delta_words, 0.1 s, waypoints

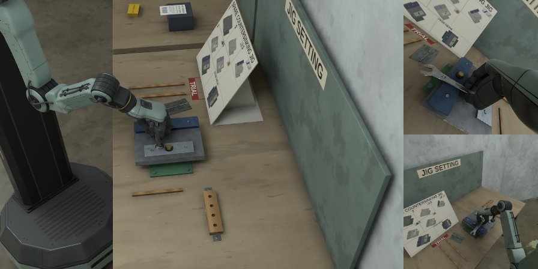R -154 1152 1190, 6 100 1, 99 -6 14, 11, tips 19 44 147, 32 73 151, 9 75 152, -14 52 68. Base. Camera 1223, 0 70 72, 100 0 0

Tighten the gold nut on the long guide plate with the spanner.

R right 0 open 2t500499500i500501500m500501500r500499500 B500500500
